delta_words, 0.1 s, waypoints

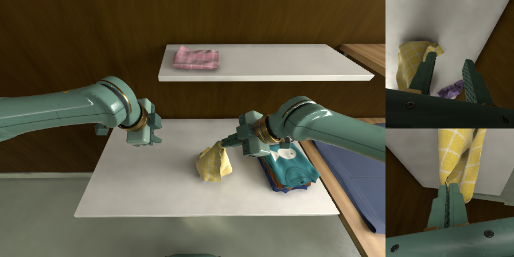R 104 382 284, -57 77 28, 0 34 -94, 3. L -109 362 308, 20 89 41, -4 -41 91, 37. Base. Head 0 48. Camera 1383, 0 74 67, 100 0 0

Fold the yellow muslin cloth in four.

R down 4 away 5 tipaway 0 close 3 L right 15 down 16 near 16 tipnear 3 ccw 6 tipright 2 B500500500 E499500
